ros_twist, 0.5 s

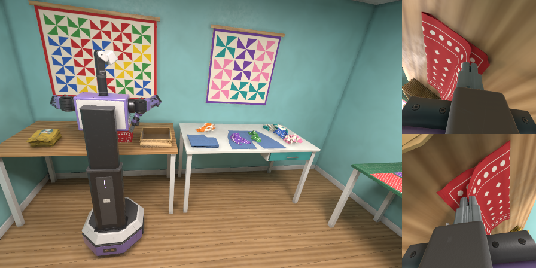R 489 -111 60, -35 38 -86, -88 17 44, 3. L 502 217 60, -36 -37 -86, 88 16 -44, 1. Base. Camera -1437 -383 881, 89 -22 -39, -20 -98 9

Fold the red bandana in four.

right_twist: {linear: {x: 0.013, y: -0.001, z: -0.028}, angular: {x: -0.02, y: 0.07, z: -0.07}}
right_gripper: {position: 0.005}
left_twist: {linear: {x: 0.012, y: -0.001, z: -0.027}, angular: {x: 0.02, y: 0.06, z: 0.07}}
left_gripper: {position: 0.001}
cmd_vel: {linear: {x: 0.000, y: 0.000}, angular: {z: 0.000}}
